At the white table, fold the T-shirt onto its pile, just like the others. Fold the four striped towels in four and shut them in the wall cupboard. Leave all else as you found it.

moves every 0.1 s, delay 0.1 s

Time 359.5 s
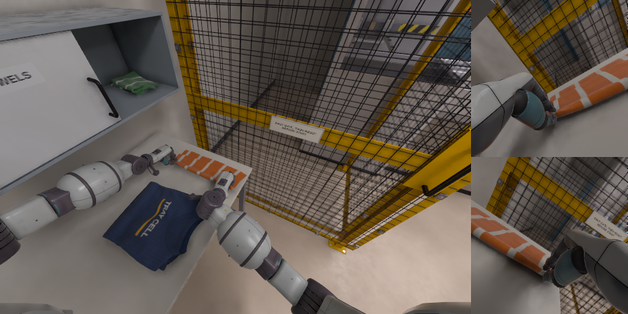C546 R492678377518590541535456582000t521544654i530563655m506563655e558655255 L409678419515592537466540415000t522455654i530437655m505439653e356596278 E500546

R500500500500499501500 L501500500e506515492
Le508520490
Le509523489
Le511524489
Le513524489
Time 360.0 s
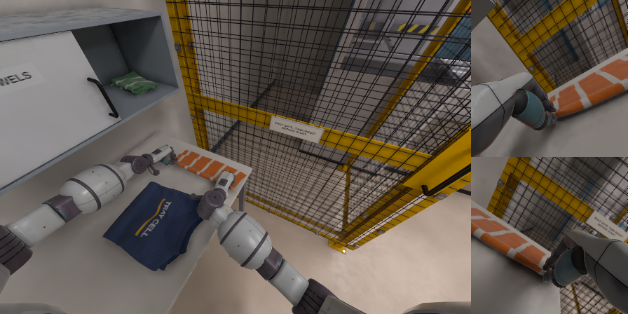C546 R492678377517590541535456583000t521544654i530563655m506563655e559655255 L410678419515592537466540415000t522455654i530437655m505439653e361606273 E500546

Le515524489
Le517525490
Le518526490
Le520526491
Le522526492
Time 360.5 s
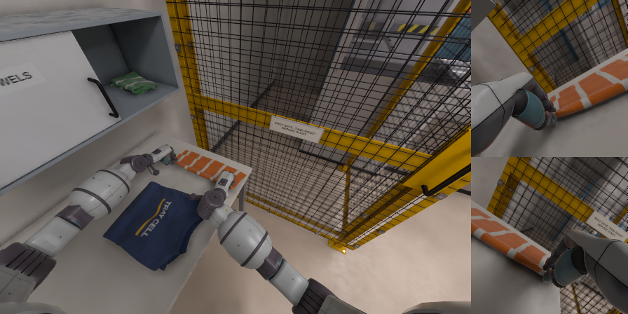C546 R492678377517590541535456583000t521544654i530563655m506563655e559655255 L410678419516592537466540415000t522455654i530437655m505439653e370620268 E500546

Le524525493
L500500500e526524494
Le526522495
L500500500
hold
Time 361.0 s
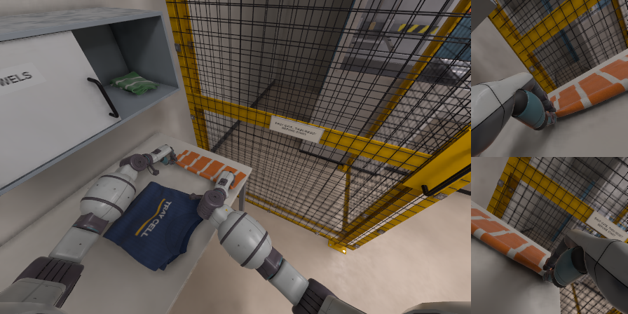C546 R492678377517590541535456583000t521544654i530563655m506563655e558655255 L410678419515592537466540415000t522455654i530437655m505439653e381631266 E500546

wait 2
L500500500
E499500
E486500
E461502
E429503
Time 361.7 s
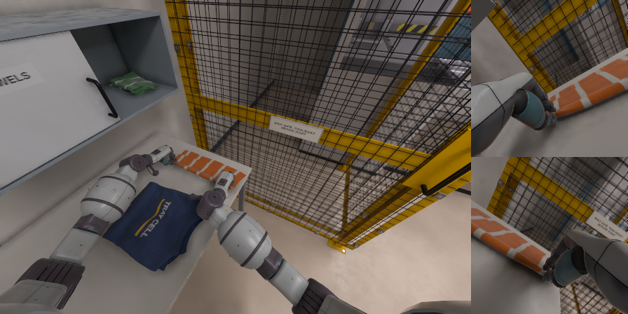C546 R488678377516590541533456584000t521544654i530563655m506563655e558655257 L404678417514592538468540414000t522455654i530437655m505439653e380630262 E498546

E398505
E372506
E353508
E344508
E345508
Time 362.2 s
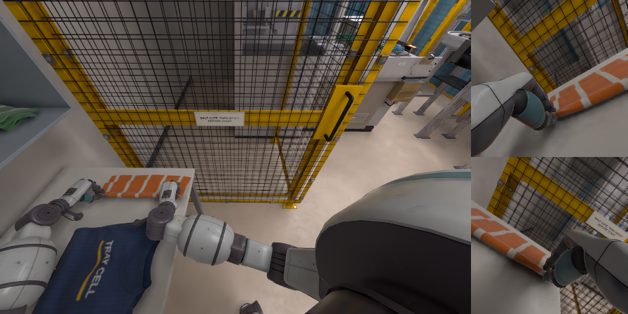C547 R407677344489590543479456587000t521544654i530563655m506563655e533655286 L315677329490592539523540411000t522455654i530437655m505439653e384630188 E463548

E357507
E378506
E406505
E440503
hold
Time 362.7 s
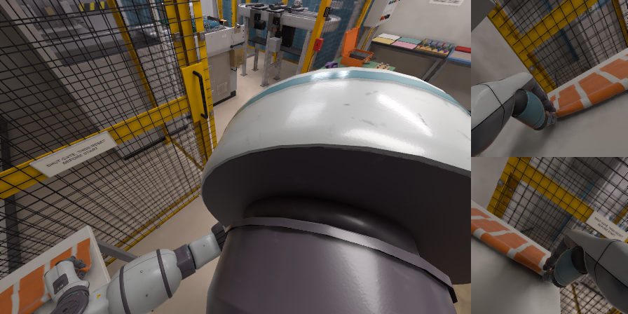C549 R356677260465590526428456554000t521544654i530563655m506563655e491654295 L296676190467592524574540446000t522455654i530437655m505439653e438629125 E424550

hold
hold
hold
hold
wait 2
E509500
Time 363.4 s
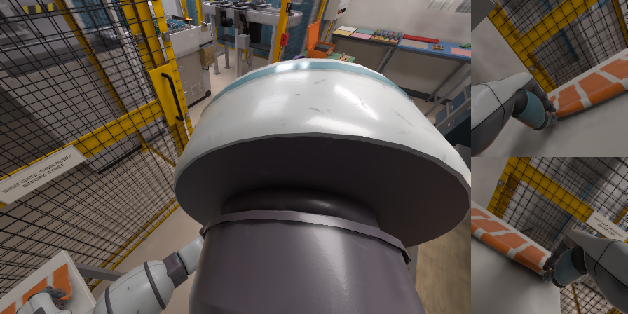C550 R355677250463590524425456549000t521544654i530563655m506563655e487654294 L299676176466592521578540451000t522455654i530437655m505439653e446629121 E420550

E531499
E561499
E594498
E622497
E642496
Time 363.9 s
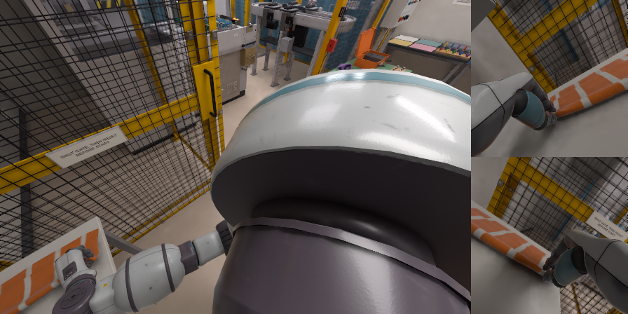C549 R369677298473590535446456572000t521544654i530563655m506563655e509654295 L292676248475592532556540428000t522455654i530437655m505439653e411629146 E440550

E654496
E656496
E648496
E630497
E603498
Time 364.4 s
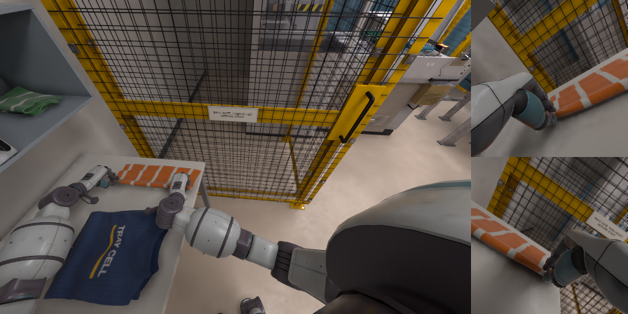C548 R465677374509590543519456588000t521544654i530563655m506563655e553654266 L377677400508592539482540410000t522455654i530437655m505439653e377630244 E489548

E570498
hold
hold
hold
hold
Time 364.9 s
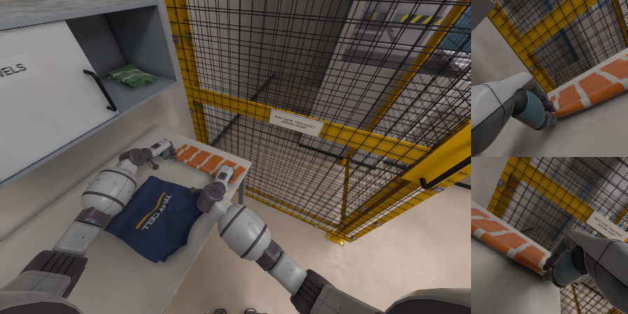C548 R492677378517590541535456583000t521544654i530563655m506563655e559655255 L410677420515592537466540415000t522455654i530437655m505439653e381630266 E500548

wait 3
R502497502499500500500 L501497500
R506493506 L503493501e503502501
R512487511499499500500 L507487502500499500500
R517483514498498501500 L511483502499498500500
R520479516498498501500e520493517 L512479501
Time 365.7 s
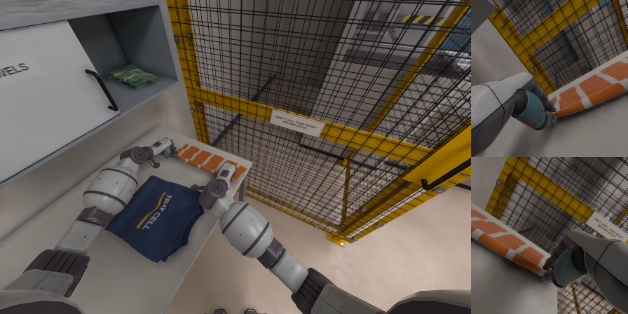C548 R496674381517590540534457584000t521544654i530563655m506563655e561654258 L412673420515592537467540415000t522455654i530437655m505439653e383631266 E500548

R521478515498497501500e530488526 L513478499499499501500
R522478515498496501500e531488523 L513479496499497501500
R522478514498496501500 L514478494500496500500
R524478513499494500500e519495505 L516479490500495500500
R524479512500493500500 L516479489500494500500
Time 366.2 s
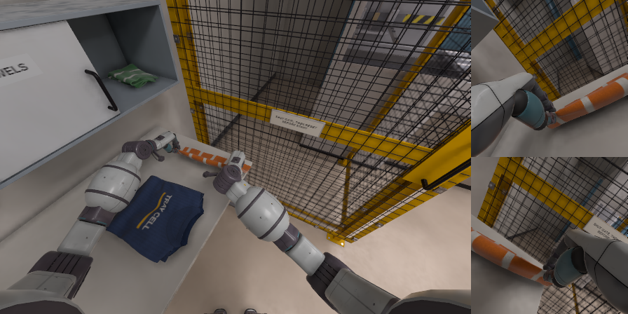C548 R507662389513592538529460587000t521544654i530563655m506563655e575649267 L419661418512592537471539413000t522455654i530437655m505439653e385633264 E500548

R516487508 L511487493500495500500
L503495498
R500501501
hold
hold
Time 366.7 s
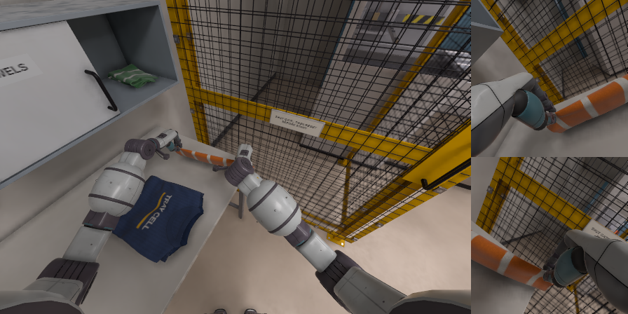C548 R512657392511592538525460588000t521544654i530563655m506563655e579648267 L422657416510592538476539411000t522455654i530437655m505439653e388636263 E500548

hold
L501500499
hold
hold
L500500500
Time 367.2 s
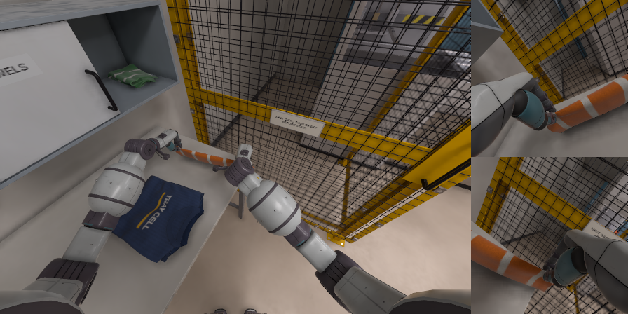C548 R512657392511592538525460588000t521544654i530563655m506563655e579648268 L422657416510592538476539411000t522455654i530437655m505439653e388636263 E500548

hold
hold
R512491505500496500500 L509491493501497500500
R523482510500493500500 L517482487501494500500
R527476510500492500500 L520476484501492500500
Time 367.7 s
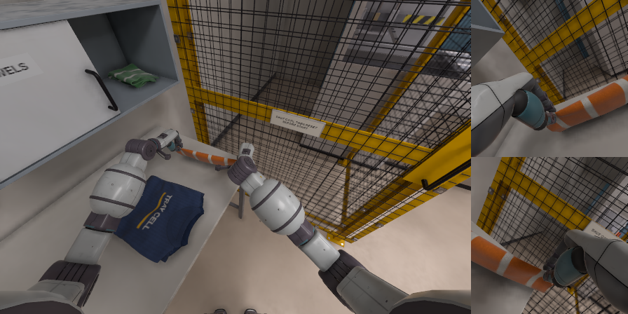C548 R517653394509592539520460589000t521544654i530563655m506563655e585646268 L426653413509592539479540411000t522455654i530437655m505439653e392638260 E500548

R522476507500492500500 L518476484500491500500
R516476505500493500500e526487508 L513476485500492501500
R510474504500494500500e522487510 L509474487500493501500
R506473503499494500500 L507473487499494500500
R505475502499495500500 L506474487498495500500
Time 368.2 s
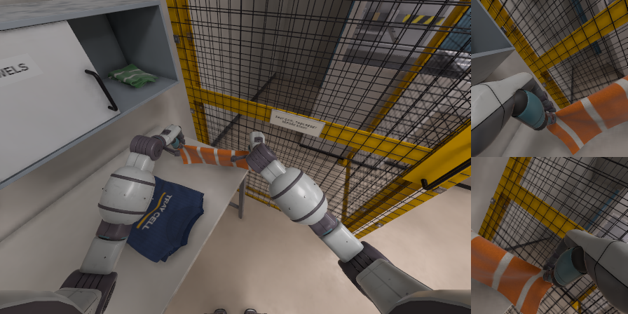C548 R524638397504592540507460591000t521544654i530563655m506563655e597639273 L433638404504592540493540409000t522455654i530437655m505439654e401644258 E500548

R504482501 L504482492
R502494500499499501500
hold
hold
hold
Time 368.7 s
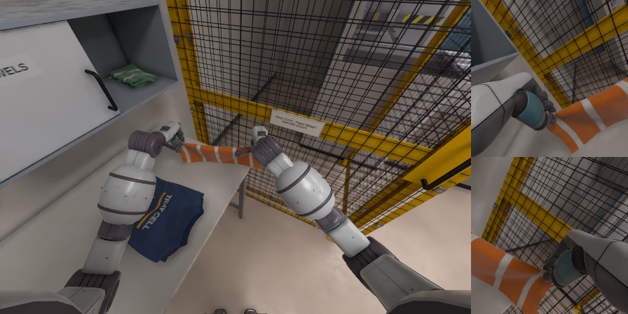C548 R525635397503592539506461592000t521544654i530563655m506563655e599638275 L433635403503592539494539408000t522455654i530437655m505439654e401644258 E500548

R500500500
R501498500 L501498499
R502487501500498500500 L502487494500498500500
R503475501499496500500 L502475488499496500500
R503469501499495500500e511486515 L502469486499495500500
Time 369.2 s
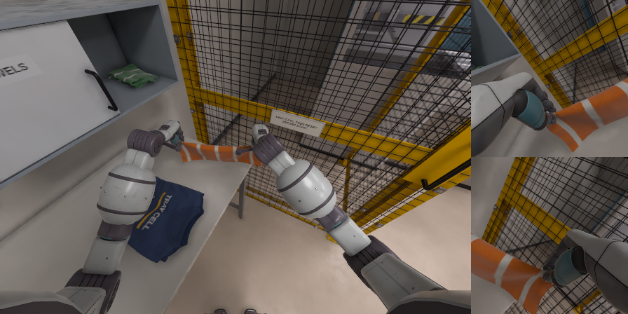C548 R526630397502592539503461592000t521544654i530563655m506563655e600636277 L434630401502592539496539408000t522455654i530437655m505439654e402644259 E500548

R503472500498496500500e510486515 L501472486498495500500
R502479500499497500500 L500479489
R501486501499498500500 L499485494499498501500
R500494501 L499494498
hold
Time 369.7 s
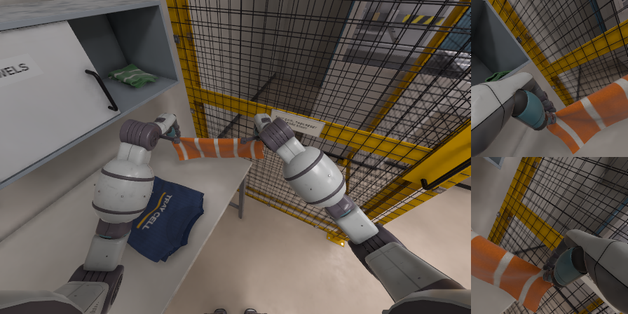C548 R526620397500593538499462593000t521544654i530563655m506563655e603631283 L434620396499593537501537407000t522455654i530437655m505439654e403644262 E500548

L500500500
hold
hold
hold
hold
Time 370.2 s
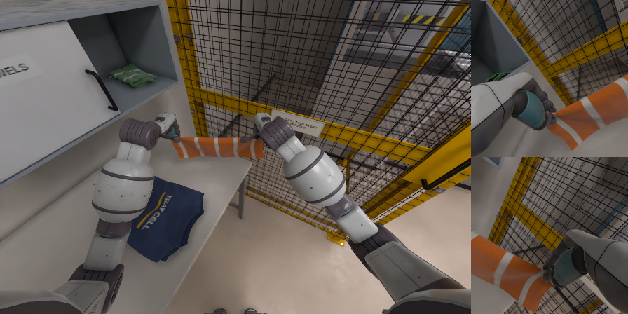C548 R526620397500593537499463593000t521544654i530563655m506563655e603631283 L434620396499593537501537407000t522455654i530437655m505439654e403644262 E500548

L499500500
hold
hold
hold
hold
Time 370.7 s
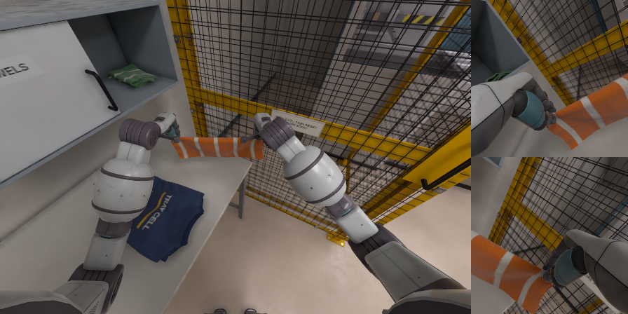C548 R526620397500593537499463593000t521544654i530563655m506563655e603631283 L433620396499593537501537407000t522455654i530437655m505439654e403644262 E500548

hold
hold
hold
hold
hold
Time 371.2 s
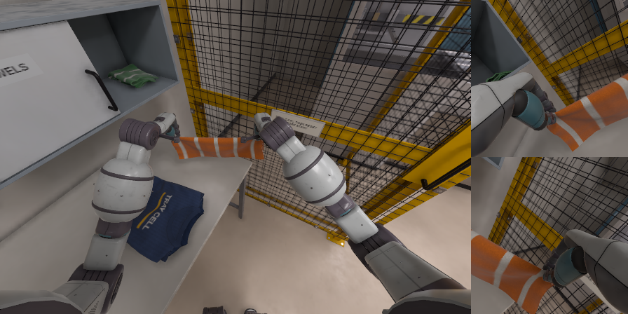C548 R526620397500593537499463593000t521544654i530563655m506563655e603631282 L433620396499593537501537407000t522455654i530437655m505439654e403644262 E500548

hold
hold
hold
hold
B499499501
B494494507
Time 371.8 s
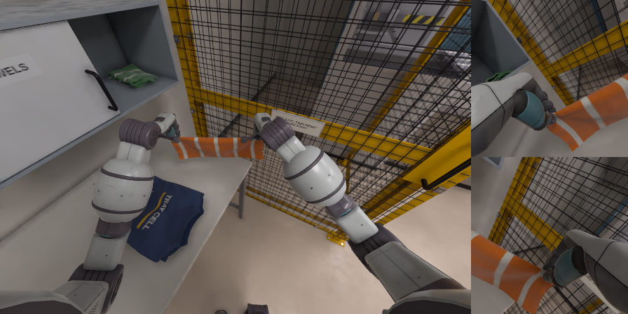C548 R526620397500593537499463593000t521544654i530563655m506563655e603631282 L434620396499593537501537407000t522455654i530437655m505439654e403644262 E500548

L500500500 B487487518
B479479528
B473473535
B469469540
B468467542
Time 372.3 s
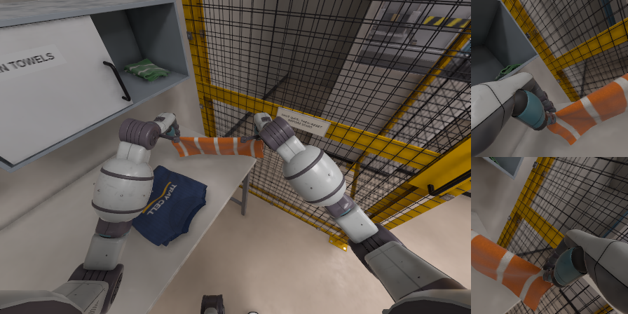C548 R526620398500593537499463593000t522544654i530563655m506563655e603631283 L433620396499593537501537407000t521455654i530437655m505439654e403644262 E500548

R500500500 B470469540
B474473534
B480479527
B487487517
Lm502511495 B495496508
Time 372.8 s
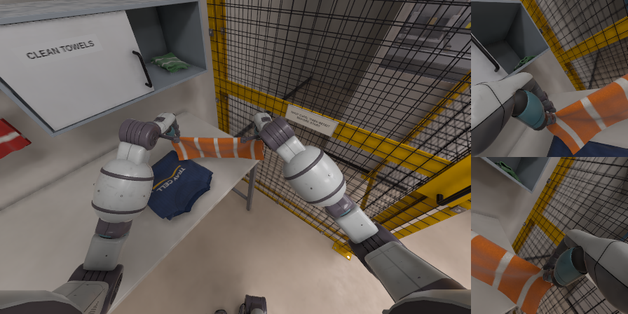C547 R526620398500593538499462593000t522544654i530563655m506563655e602631284 L433619396499593538501538407000t521455654i530437655m505438654e402644264 E500548

B497501507
B493503515
B486503527
B479504537
B473504547
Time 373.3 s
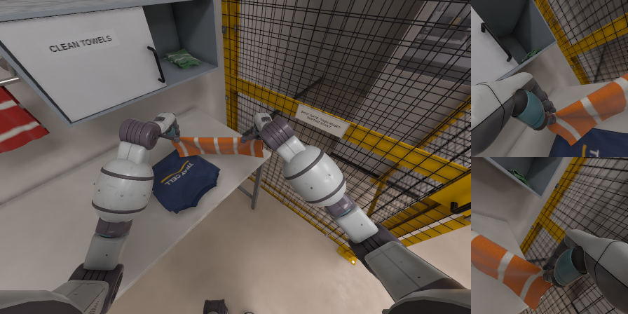C548 R526620397500593537499463593000t522544654i530563655m506563655e603631282 L433620396499593537501537407000t521455654i530437655m507438654e402643261 E500548

B469505556
B466505563
B463506569
B460506574
B458506578
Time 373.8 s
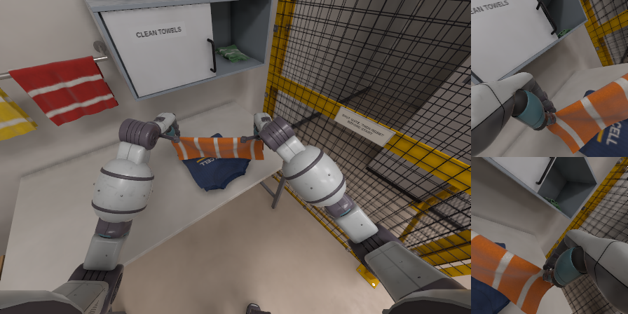C548 R526620397500593537499463593000t522544654i530563655m506562654e605631281 L433620396499593537501537407000t521456654i530437655m507438655e404643267 E500548

B457506580
B457506580
B458506578
B459506576
B461506572
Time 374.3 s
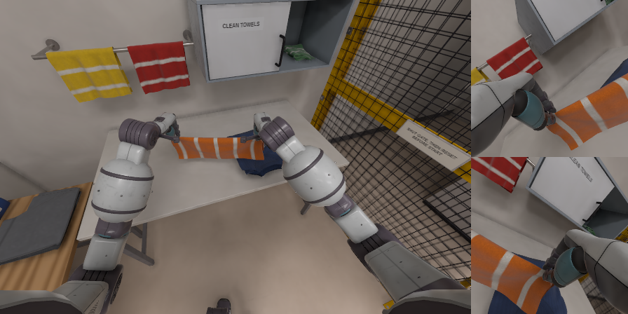C548 R526620397500593537499463593000t523544654i530563655m506562654e603631283 L434620396500593537501537407000t520456654i530438655m507438655e403644262 E500548

B464506566
B468505559
B473504552
B478504543
B483503532
